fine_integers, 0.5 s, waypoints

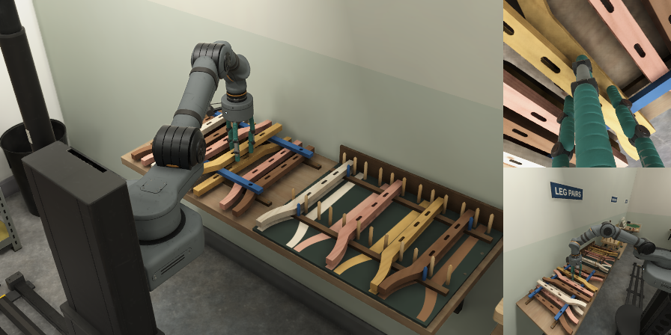R 625 273 66, -1 0 -100, 0 -100 0, 58. Base. Camera -539 -914 1159, 59 57 -57, 67 -74 -5
62525,27277,6584,-31369,60,142,5798,0,0,0

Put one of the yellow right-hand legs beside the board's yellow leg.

62535,27276,6601,-31369,47,128,3196,0,-9,0
